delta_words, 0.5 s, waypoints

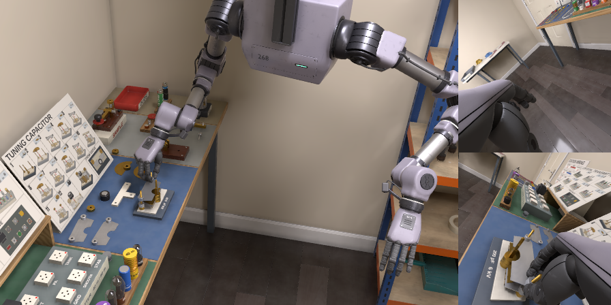R -222 1082 1449, 0 100 -8, -59 -6 -80, 10, tips 15 32 124, 21 57 125, 5 58 125, -12 42 56, -28 39 51. L 487 1031 1057, 0 100 0, 43 0 90, 96, tips 15 12 123, 26 -105 124, 5 -106 125, -16 -106 122, -40 -102 103. Base. Camera 1158, 2 56 83, 100 -4 0

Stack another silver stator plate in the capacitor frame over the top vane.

R down 14 close 10t500512497i500494499m500496499r500501500l500501499 L right 0 B500500500
